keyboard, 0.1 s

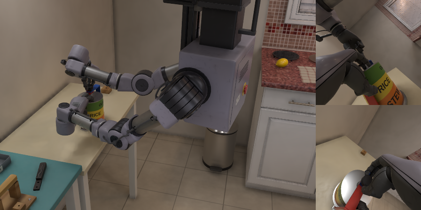R -321 722 1521, -1 100 0, 23 0 97, 32, tips 13 23 124, 22 69 126, 5 70 125, -12 42 56, -28 40 51. L -310 800 1441, 17 60 79, -12 80 -58, 60, tips 14 -9 125, 24 -85 126, 5 -84 125, -11 -40 66, -27 -37 60. Base. Camera 932, 1 48 88, 100 -2 0

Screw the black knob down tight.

R> s1 q12 L> x3
